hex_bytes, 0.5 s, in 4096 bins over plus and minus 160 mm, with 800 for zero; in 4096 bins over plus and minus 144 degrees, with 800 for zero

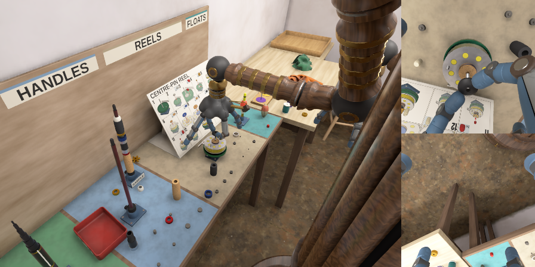R 559 579 760, 0 100 0, -95 0 31, 195, tips 0 -110 179, 109 0 179, 0 109 179, -109 0 179. L 61 645 792, 0 100 0, 45 0 -89, 22, tips 0 21 163, 115 0 177, -1 -21 163, -129 0 171. Base. Camera 764, 0 63 78, 100 0 0

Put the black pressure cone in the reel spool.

8008008008008008000008008008008008008008008008008008008007FE7FE8CD800800800F5D8008008008008008008047F380D800800800800800800
